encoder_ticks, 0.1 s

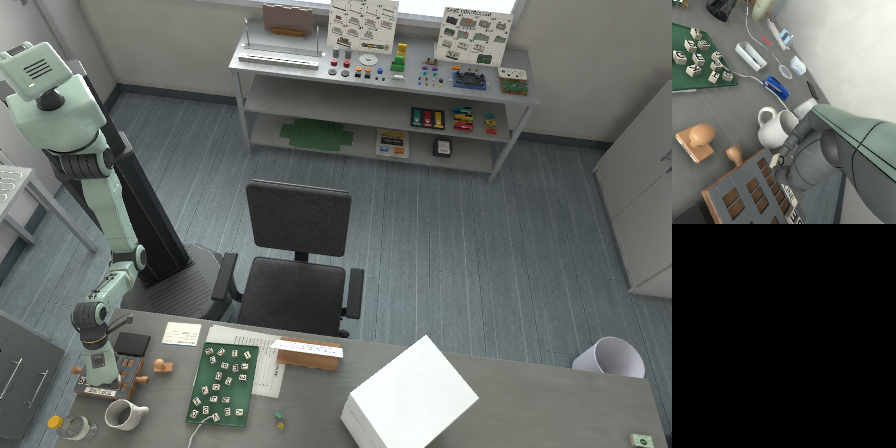R joints 28 13 117 -1 -92 -14, 557 -250 114, -5 -16 -99, 95 -30 0, 7, tips 20 38 148, 21 75 150, 8 54 76, -13 52 68. Torso joints 578. Base. Camera 1165 103 1500, -43 35 -84, 57 82 5
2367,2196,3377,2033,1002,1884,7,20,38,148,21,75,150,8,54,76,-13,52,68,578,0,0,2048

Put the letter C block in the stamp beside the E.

2399,2184,3367,1936,1013,1996,0,21,49,145,22,64,147,8,54,76,-13,52,68,578,0,0,2048
